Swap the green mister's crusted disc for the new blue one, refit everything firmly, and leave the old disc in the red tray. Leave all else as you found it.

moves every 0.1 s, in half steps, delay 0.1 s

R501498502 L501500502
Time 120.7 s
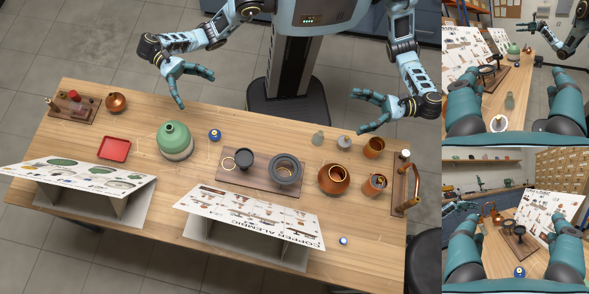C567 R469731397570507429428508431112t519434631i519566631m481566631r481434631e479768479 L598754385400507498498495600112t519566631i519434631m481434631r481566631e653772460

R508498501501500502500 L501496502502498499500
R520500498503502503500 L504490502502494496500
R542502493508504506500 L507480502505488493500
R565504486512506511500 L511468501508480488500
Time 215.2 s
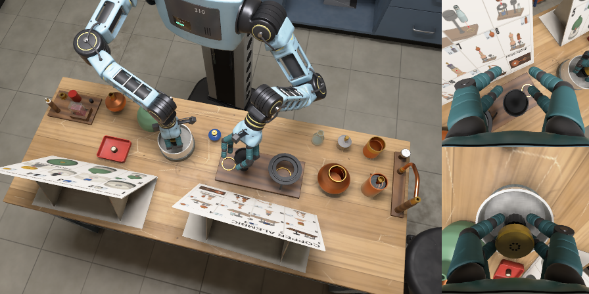C567 R444785380500600500517500401032t519477631i519525631m481523631r481477631e388720431 L498752347458579455427500568042t519529631i519471631m481470631r481530631e562759412

R498500502500504500500t500504500i500496500m500496500r500504500
R500500502500506500500t500504500m500496500r500504500
R500500502500506500500t500504500i500496500m500496500r500504500
R500498502500508500500t500499500m500496500r500505500
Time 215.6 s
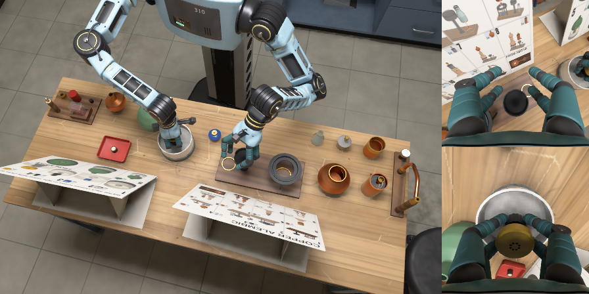C567 R444785380500600500514500401024t519480631i519521630m481519631r481481631e388720431 L498752347458579455427500568042t519529631i519471631m481470631r481530631e562759412

R500500502500526500500i500496500m500495500r500499500
R500500502500558500500t499500500i500501500m500499500r500501500
R500500502500592500500t500506498i500494498m500493497r500508497
R499500504498620498500t500511497i500487495m500486494r500516494
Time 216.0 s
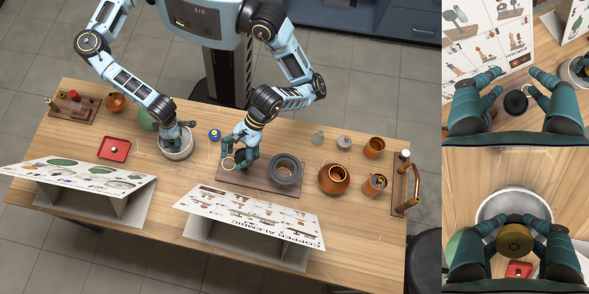C567 R444785380499600500495500400023t519479631i519519631m481517631r481481631e388720431 L498752347458579455427500568042t519529631i519471631m481470631r481530631e562759412

R498500502498634498500t500514495i500482493m500480491r500521491
R500500502498642500500r500520492
R500500502500646500500e504518501
R500500502500646500500
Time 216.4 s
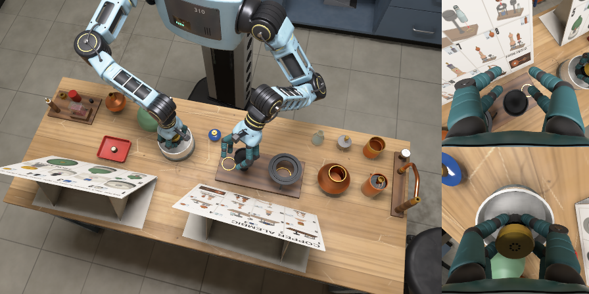C567 R444785380500600500429500429017t519483630i519516630m481516630r481484630e388721431 L498752347458579455427500568042t519529631i519471631m481470631r481530631e562759412

R500498500498648500500m500482493
R500498500498648500500
R500498500498646500500
R500500500498646498500
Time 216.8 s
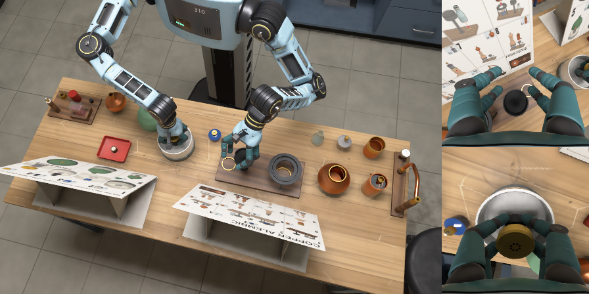C567 R444785380499600500400499504017t519483630i519516630m481516631r481484630e388724432 L498752347458579455427500568042t519529631i519471631m481470631r481530631e562759412

R498500500498646498500
R498498500500648500500
R498498500500648500500
R498500500500648500500
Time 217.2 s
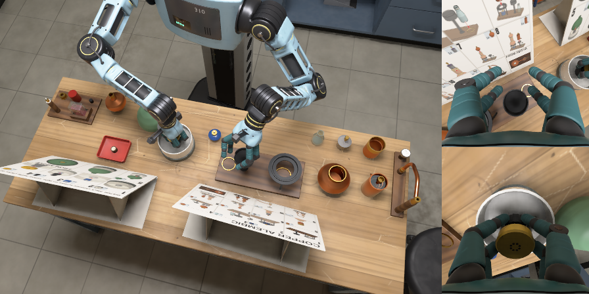C567 R444785380500600500434500575017t519483630i519517630m481516631r481484630e388726432 L498752347458579455427500568042t519529631i519471631m481470631r481530631e562759411

R498498500498646500500
R498498500498646500500
R498498500500646500500e507524505
R498498500500648500500
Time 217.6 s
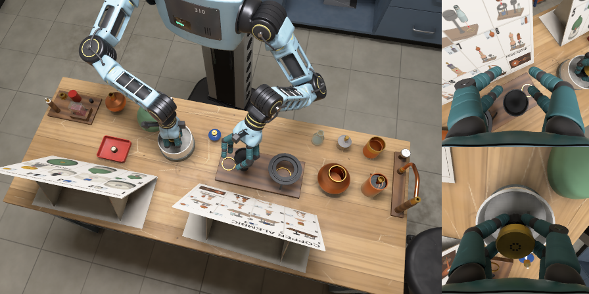C567 R444785380500600500510500599017t519483630i519517630m481516631r481484630e389729433 L498752347458579455427500568042t519529631i519471631m481470631r481530631e562759411

R498500500500648500500
R498500500498648500500
R498498502498626500500
R498498502500584500500
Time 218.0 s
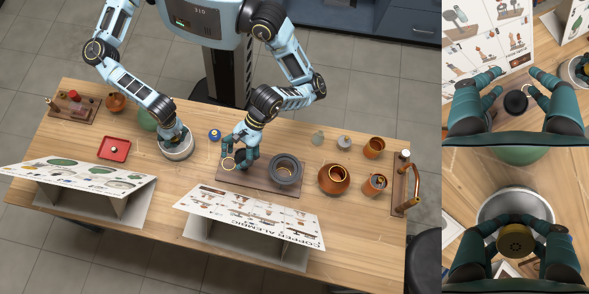C567 R444785380500600500584500554017t519484630i519517630m481516631r481485630e390733434 L498752347458579455427500568042t519529631i519471631m481470631r481530631e562759411

R498498502500542500500t499510497i500483493m500481491r500517493
hold
hold
hold
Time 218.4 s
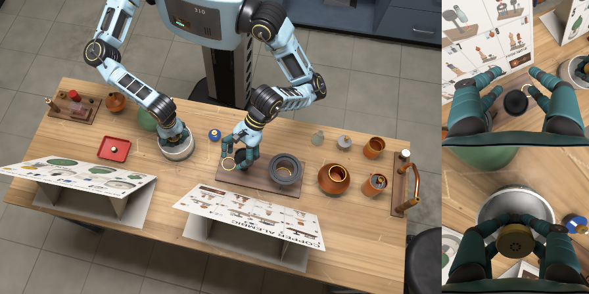C567 R444785380500600500593500538017t519483630i519517630m481516631r481484630e390734434 L498752347458579455427500568042t519529631i519471631m481470631r481530631e562759411

Rt500508497i500486495m500485494r500514494
Rt500504498i500492497m500491497r500508497
R498498502500498500500t500501500i500499500m500499500r500501500
R498498502500496500500t500498500i500502500m500502500r500498500
R498500502500494500500t500496500i500504500m500504500r500496500
R498500502500488500500t500492500i500508500m500509500r500491500
R498500502500476500500t499491500i500509500m500510500r500490500
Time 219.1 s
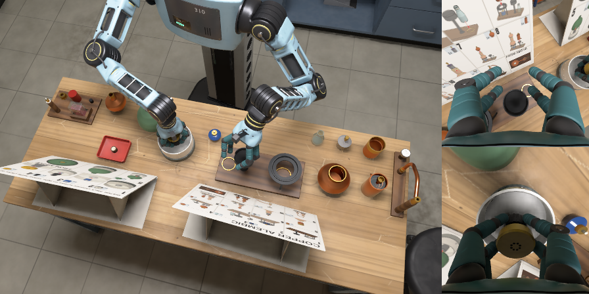C567 R444785380500600500592500539022t519481630i519520630m481519631r481482631e390734434 L498752347458579455427500568042t519529631i519471631m481470631r481530631e562759411

R500498502500452500500t499494501m500507500r500493500
R500498502500416500500i500503501m500503500
R500496502500386500500
R500498502500368500500i500499500
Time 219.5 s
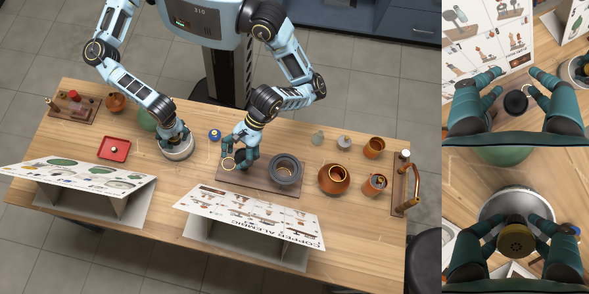C567 R444785380500600500580500560039t518473631i519528631m481527631r481473631e390733434 L498752347458579455427500568042t519529631i519471631m481470631r481530631e562759412

R498498502500360500500i500499500
R498498502500356500500
R498498502498354500500
R498498502500354500500
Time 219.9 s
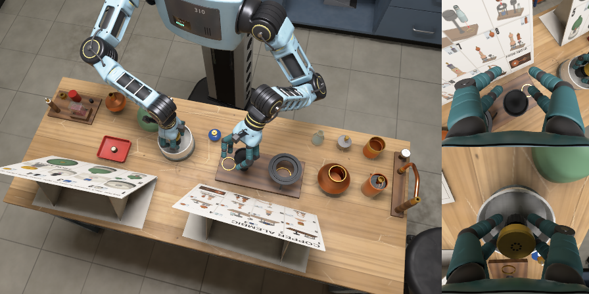C567 R444785380500600500518500598038t518473631i519527631m481527631r481473631e389729433 L498752347458579455427500568042t519529631i519471631m481470631r481530631e562759412

R498498502500356500500
R500498502500356500500
R500498502500356500500
R500498502500356500500
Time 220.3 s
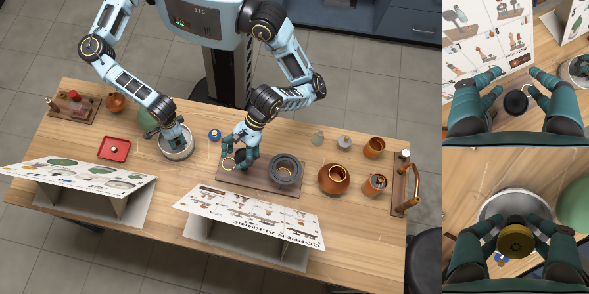C567 R444785380499600500441500581038t518473631i519527631m481527631r481473631e389726432 L498752347458579455427500568042t519529631i519471631m481470631r481530631e562759412

R499500504500354500500
R498498502500354500500
R498498502500356500500
R498498502500356500500
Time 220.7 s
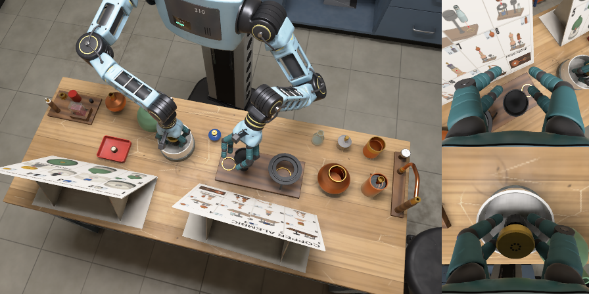C567 R444785380499600500401499513038t518473631i519527631m481527631r481473631e388724432 L498752347458579455427500568042t519529631i519471631m481470631r481530631e562759412

R498498502500356500500
R498500502500354500500
R500500502500354500500
R500498502500356500500
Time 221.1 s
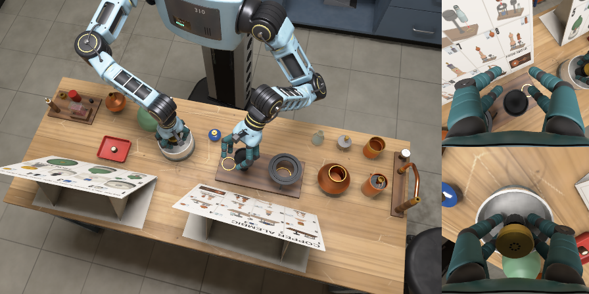C567 R444785380499600500422499437038t518473631i519527631m481527631r481473631e388722431 L498752347458579455427500568042t519529631i519471631m481470631r481530631e562759412

R498498502500376500500
R498498502502418500500
hold
R500500502500484500500
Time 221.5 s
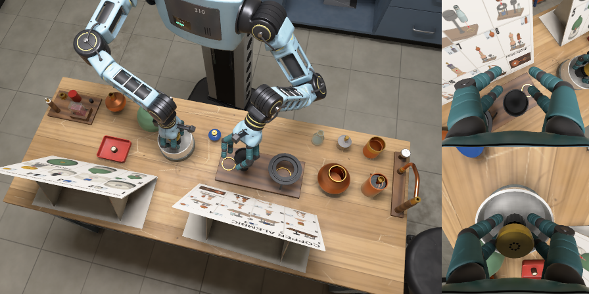C567 R444785380500600500484500401038t518473631i519527631m481527631r481473631e388720431 L498752347458579455427500568042t519529631i519471631m481470631r481530631e562759412

hold
hold
hold
R498498502500502500500t500505500i500495500m500495500r500505500
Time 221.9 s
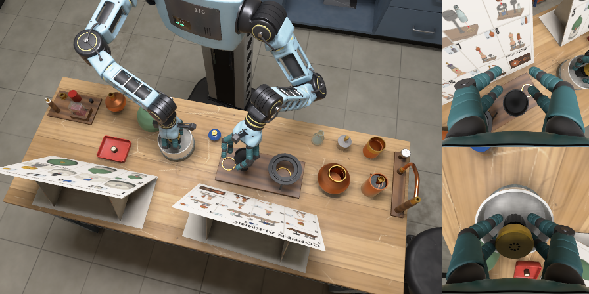C567 R444785380500600500488500401038t518473631i519527631m481527631r481473631e388720431 L498752347458579455427500568042t519529631i519471631m481470631r481530631e562759412

R498498502500504500500
Rt500506500i500495500m500495500
R498498502500506500500t500506500i500495500m500495500r500505500
R498498502500508500500t500506500i500495500m500495500r500504500
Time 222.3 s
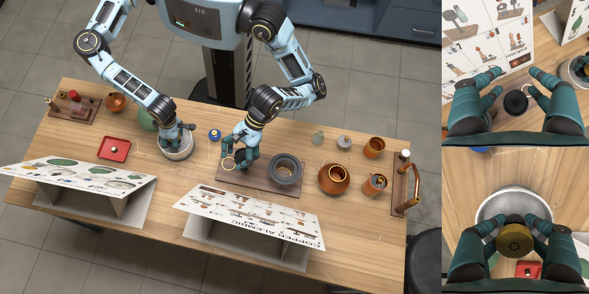C567 R444785380500600500486500401028t518478631i519522631m481523631r481477631e388720431 L498752347458579455427500568042t519529631i519471631m481470631r481530631e562759412

R498500502500516500500t500501500i500495500m500495500r500504500
R500500502500546500500i500495500m500495500r500504500e499512504
R500500502500580500500i500501500m500495500r500502500
R500502502500612500500t500503499i500499500m500499500r500501500
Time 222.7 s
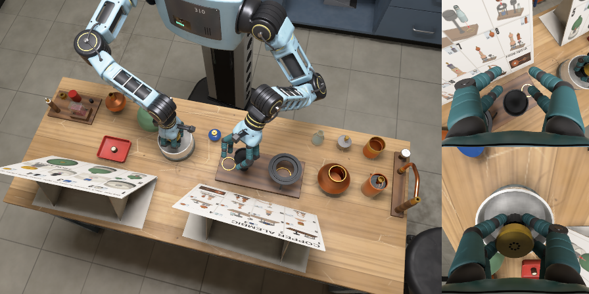C567 R444785380500600500471500404022t518479632i519518631m481518631r481481631e388720431 L498752347458579455427500568042t519529631i519471631m481470631r481530631e562759412

R498502502498630500500t500508497i500492497m500493497r500508497
R500500502498640500500t500512496i500484494m500485494r500516494
R500500502498644500500t500514495i500480492m500480492r500520492
R500500502498646498500m500481492
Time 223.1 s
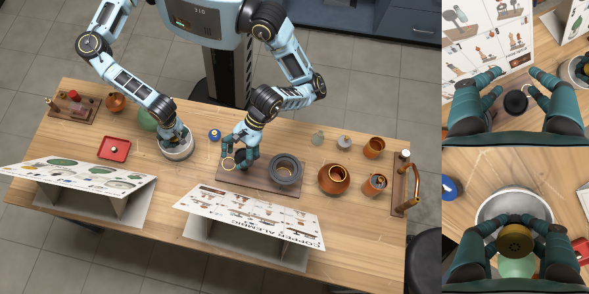C567 R444785380499600500416499446018t518482631i519516630m481516631r481482630e388722432 L498752347458579455427500568042t519529631i519471631m481470631r481530631e562759411

R500500502498646498500
R500498502498646500500
R500498500500646500500
R500498500500648500500
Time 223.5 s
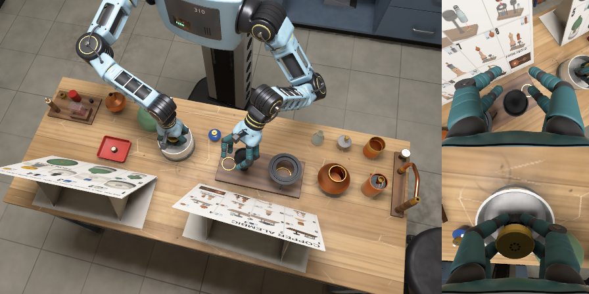C567 R444785380500600500403500524017t519483630i519516630m481516631r481483630e388724432 L498752347458579455427500568042t519529631i519471631m481470631r481530631e562759411

R500498500500648500500
R498498500498646500500
R498498500498646500500
R498498500498646500500
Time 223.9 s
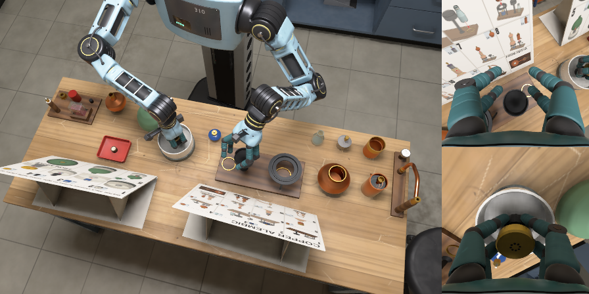C567 R444785380500600500451500587017t519483630i519516631m481516631r481483630e389727432 L498752347458579455427500568042t519529631i519471631m481470631r481530631e562759411

R498498500498646500500e505524505
R498498500498646500500
R498498500500644500500
R498498500500624500500
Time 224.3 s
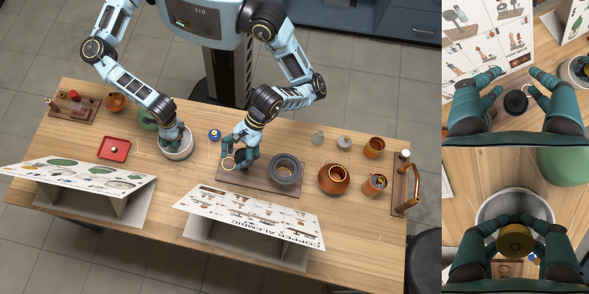C567 R444785380500600500539500592017t519483630i519516631m481516631r481483630e389731434 L498752347458579455427500568042t519529631i519471631m481470631r481530631e562759411

R498498500500600500500
R498498500498576500500
R498498500498560500500
R498498500498550500500
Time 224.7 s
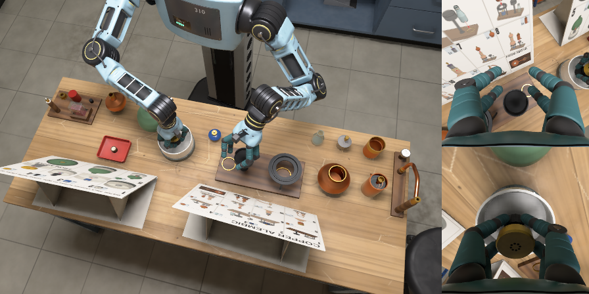C567 R444785380500600500578500563017t518483630i519516631m481517631r481484630e390733434 L498752347458579455427500568042t519529631i519471631m481470631r481530631e562759411

R498498500500544500500t500511496m500480491r500516493
R500498502500540500500
R500498502500534500500
R498498502500524500500
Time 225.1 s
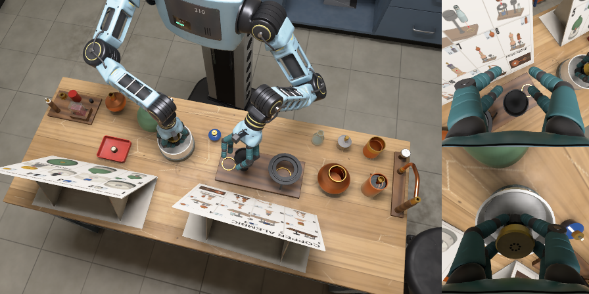C567 R444785380500600500589500546016t519483630i519515631m481517631r481484630e390734434 L498752347458579455427500568042t519529631i519471631m481470631r481530631e562759411

hold
R498498502
hold
hold
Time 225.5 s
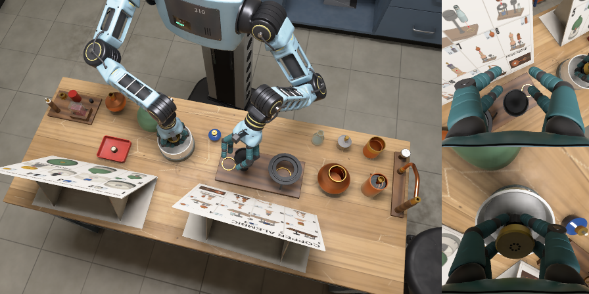C567 R444785380500600500592500540016t519483630i519515630m481517631r481484630e390734434 L498752347458579455427500568042t519529631i519471631m481470631r481530631e562759411

Rt500508497i500487494m500484493r500513495
Rt500503499i500496498m500495498r500504498
Rt500499500i500501500m500501500r500499500
Rt500497500i500503500m500503500r500497500
Rt500495500i500505500m500505500r500495500
Rt500485500i500517500m500515500r500484500
Rt500487500i500519500r500482500
Rt500491500i500515500m500510500r500487500
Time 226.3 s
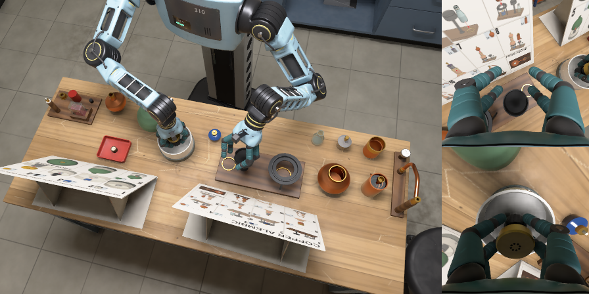C567 R444785380500600500592500539029t519476631i519521631m481523631r481478631e390734434 L498752347458579455427500568042t519529631i519471631m481470631r481530631e562759411

Ri500505500m500504500r500496500
hold
Ri500498500
hold
R500496502
hold
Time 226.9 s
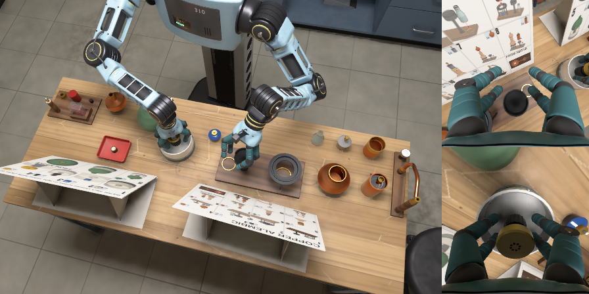C567 R444785380500600500592500539050t519467631i519533631m481533631r481467631e390734434 L498752347458579455427500568042t519529631i519471631m481470631r481530631e562759411

hold
hold
R498496502
R499492504
R499484504
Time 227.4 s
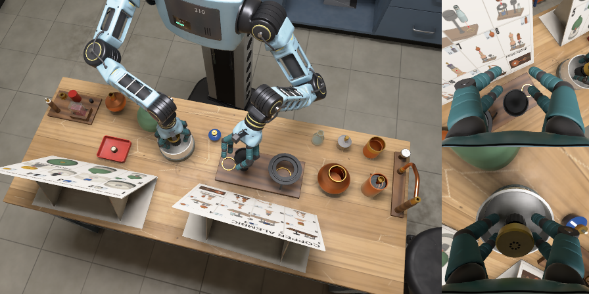C567 R444785380500600500592500539050t519467631i519533631m481533631r481467631e390734434 L498752347458579455427500568042t519529631i519471631m481470631r481530631e562759411

R498466502
R498446502
R498430502498490498500
R499422504497478496500
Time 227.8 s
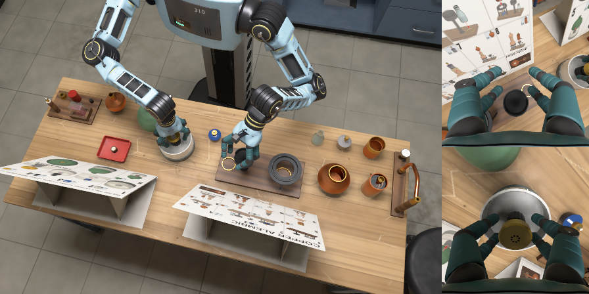C567 R444781380500600500592500539050t519467631i519533631m481533631r481467631e390732434 L498752347458579455427500568042t519529631i519471631m481470631r481530631e562759411

R497426507495454495500
R494432511492430491500
R489448516488406490500
R485460519482388489500
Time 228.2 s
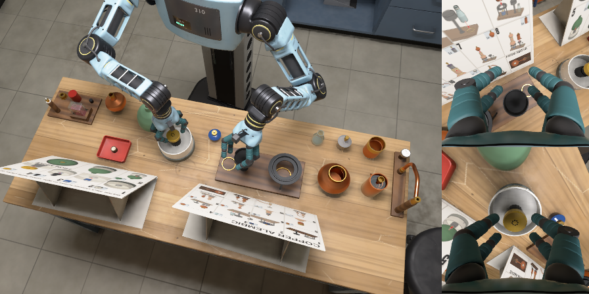C567 R444768381504600497578499562050t519467631i519533631m481533631r481467631e386726434 L498752347458579455427500568042t519529631i519471631m481470631r481530631e562759411

R480474526478378490500
R477484532474372492500
R474492537472372493500
R472496539469372495500
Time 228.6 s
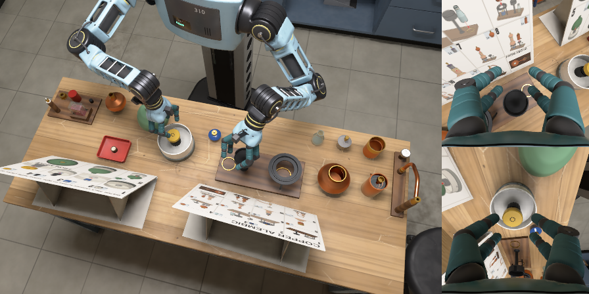C567 R441764384512599491531505595050t519467631i519533631m481533631r481467631e379726438 L498752347458579455427500568042t519529631i519471631m481470631r481530631e562759411

R470498540465374496500
R470500540461374498500
R470500540459374499500
R470500540456374501500
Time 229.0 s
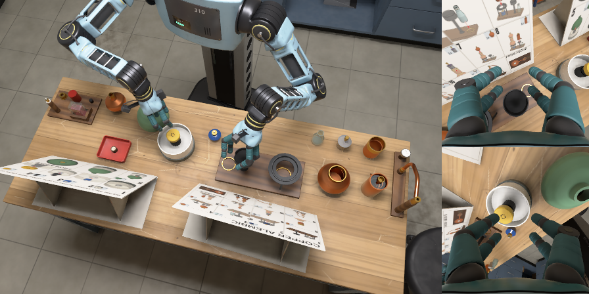C567 R436763390525596485455525585050t519467631i519533631m481533631r481467631e367727450 L498752347458579455427500568042t519529631i519471631m481470631r481530631e562759411

R470500540452376502500
R470500540450378502500
R470500540446380505500
R470500540442382506500
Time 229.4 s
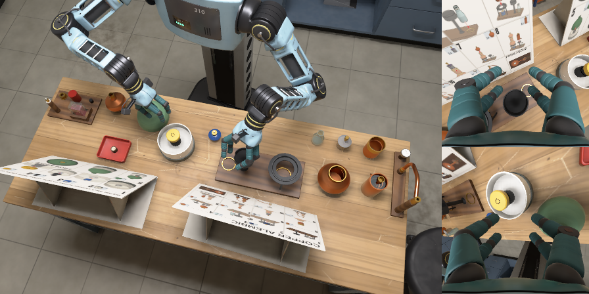C567 R433763395535592481416539537050t519467631i519533631m481533631r481467631e361728459 L498752347458579455427500568042t519529631i519471631m481470631r481530631e562759411

R470500540438384506500
R470502540436384507500
R472502539434386507500
R472504537433390509500
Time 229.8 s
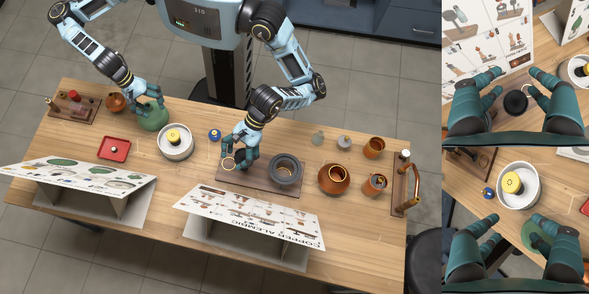C567 R428763401546586478414537465050t519467631i519533631m481533631r481467631e356729472 L498752347458579455427500568042t519529631i519471631m481470631r481530631e562759411

R473508535437404509500
R475514533444418507500
R480518526458440505500
R487520520472460503500
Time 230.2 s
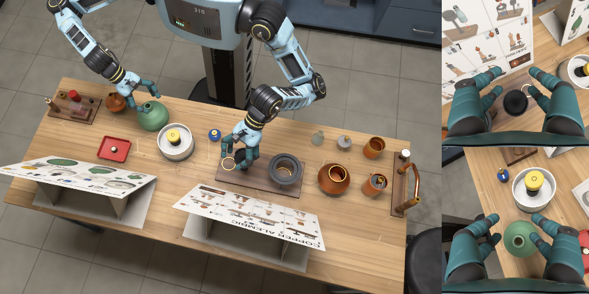C567 R424764407555580477447512416050t519467631i519533631m481533631r481467631e353728484 L498752347458579455427500568042t519529631i519471631m481470631r481530631e562759411

R494516513484478501500
R497508507
hold
hold
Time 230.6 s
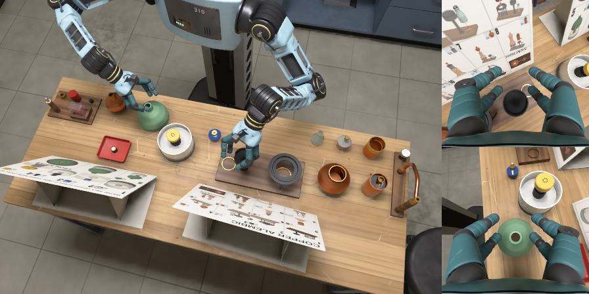C567 R422767409558578477463500407050t519467631i519533631m481533631r481467631e353728489 L498752347458579455427500568042t519529631i519471631m481470631r481530631e562759411

hold
hold
R500508502
R500518502
R500532502
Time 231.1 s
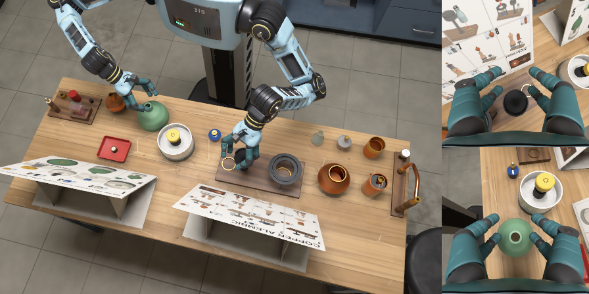C567 R422768409559578477463500407050t519467631i519533631m481533631r481467631e353729489 L498752347458579455427500568042t519529631i519471631m481470631r481530631e562759411

R500540502
R500540502
R500534502
R500522502
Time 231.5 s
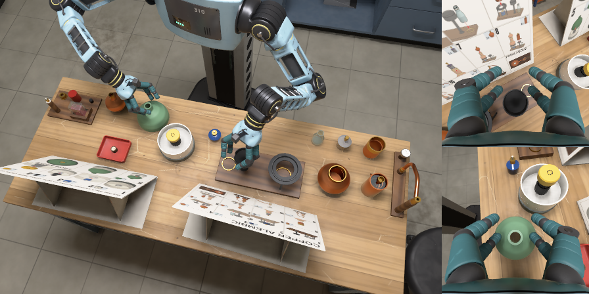C567 R422774409559578477463500407050t519467631i519533631m481533631r481467631e353730489 L498752347458579455427500568042t519529631i519471631m481470631r481530631e562759411

hold
hold
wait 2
Rm500492500r500507501
Rm500488498r500511499
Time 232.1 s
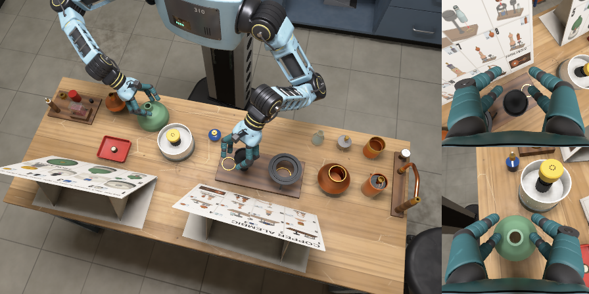C567 R422776409559578477463500407050t519467631i519533631m481533631r481467631e354731489 L498752347458579455427500568042t519529631i519471631m481470631r481530631e562759411

Rr500511499
Rm500489498r500511498
Rm500491499r500510499
Rm500492499r500509499
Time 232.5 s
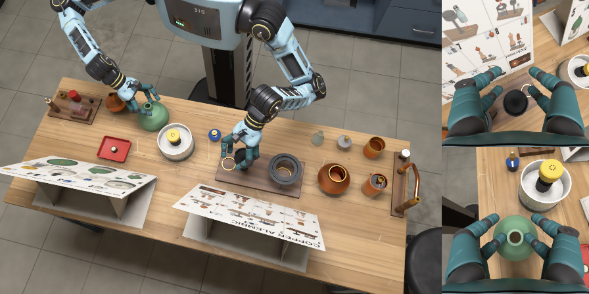C567 R422776409558578477463500407050t519467631i519533631m481522629r481478630e354731489 L498752347458579455427500568042t519529631i519471631m481470631r481530631e562759411

Rm500492499r500509498
Rm500491499r500510498
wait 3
R500492502
R500482502
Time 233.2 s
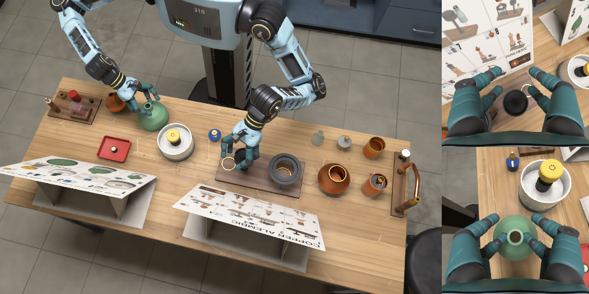C567 R422775409558578477463500407050t519467631i519533631m481520631r481480631e354731489 L498752347458579455427500568042t519529631i519471631m481470631r481530631e562759411

R500464502
R502446502
R502426500500502500500
R504410497500506500500
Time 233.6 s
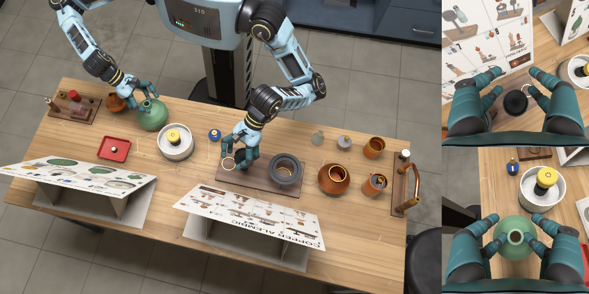C567 R422770409558578477463500407050t519467631i519533631m481520631r481480631e353730489 L498752347458579455427500568042t519529631i519471631m481470631r481530631e562759411

R509398492500514500500
R518394485500522500500
R529402469500532500500
R542416450500542500500
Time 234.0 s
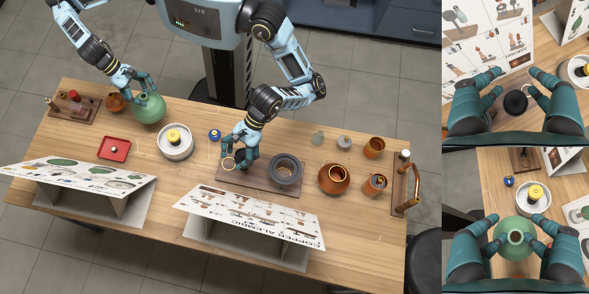C567 R423754407556578472455500411050t519467631i519533631m481520631r481480631e352726487 L498752347459579455427500568042t519529631i519471631m481470631r481530631e562759411

R557442429498548500500
R569462413498550498500
R577482402498550498500
R578494400498548498500e556496373
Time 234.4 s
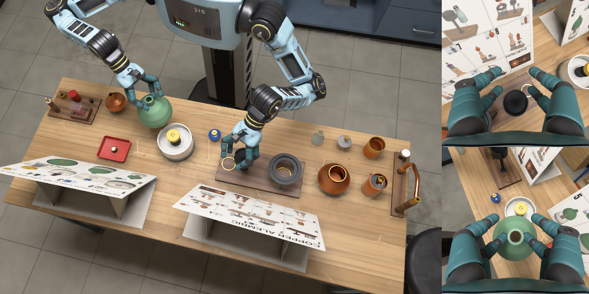C567 R434745393545578457431500427050t519467631i519533631m481520631r481480631e357725467 L498752347459579455427500568042t519529631i519471631m481470631r481530631e562759411

R572512411498542500500
R562526425496536501500
R544540448496524501500
R527546469498516500500
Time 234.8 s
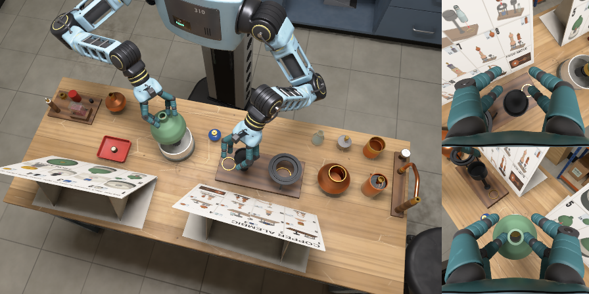C567 R443747380536578449419500442050t519467631i519533631m481520631r481480631e364725454 L498752347459579455427500568042t519529631i519471631m481470631r481530631e562759411

R512542486
R503534495
R502520500
R500510502
